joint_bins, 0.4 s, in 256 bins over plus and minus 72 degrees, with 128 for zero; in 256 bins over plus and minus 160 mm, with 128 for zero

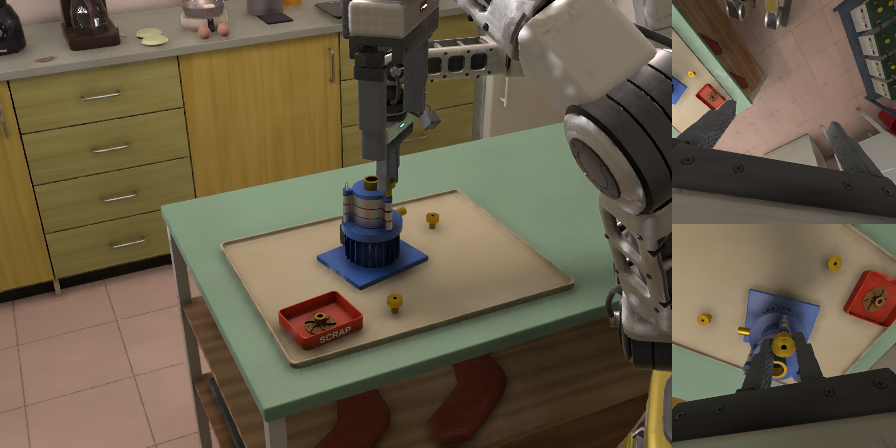R joints 103 49 -101 84 -81 90 -141, 506 -290 194, 0 0 -100, 9 100 0, 26. L joints -10 145 48 81 -34 115 -145, 321 245 530, 0 0 -100, 0 100 0, 110. Torso joints 439. Base. Camera 110 899 804, 34 -81 -49, -93 -37 -3

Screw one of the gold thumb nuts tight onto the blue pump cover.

131 127 123 128 130 126 212 39 128 128 128 128 128 128 128 255 128 128 128 128
